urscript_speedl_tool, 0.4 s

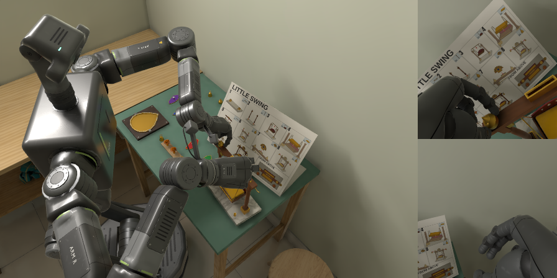R 83 678 462, 22 82 54, 98 -20 -9, 22, tips 15 28 125, 24 65 126, 7 65 125, -10 40 66, -22 39 60. L 41 861 684, 0 100 -1, -84 -1 -54, 0, tips 3 -39 124, 27 -61 126, 7 -44 69, -10 -40 62, -21 -41 56. Base. Camera 1110, 0 77 63, 100 0 0

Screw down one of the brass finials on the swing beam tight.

speedl(in_tool([0.000, 0.000, 0.000, 0.00, 0.00, 0.00]), a=5) # right
rq_move(197) # right
set_thumb([0.000, 0.000, 0.000]) # right
set_index([0.000, 0.000, 0.000]) # right
set_middle([0.000, 0.000, 0.000]) # right
set_ring([0.000, 0.000, 0.000]) # right
set_little([0.000, 0.000, 0.000]) # right
speedl(in_tool([0.000, 0.000, 0.000, 0.00, 0.00, 0.00]), a=5) # left
rq_move(228) # left
set_thumb([0.018, 0.022, 0.000]) # left
set_index([-0.018, -0.022, 0.001]) # left
set_middle([0.000, 0.000, 0.000]) # left
set_ring([0.000, 0.000, 0.000]) # left
set_little([0.000, 0.000, 0.000]) # left
set_base([0.000, 0.000, 0.000])
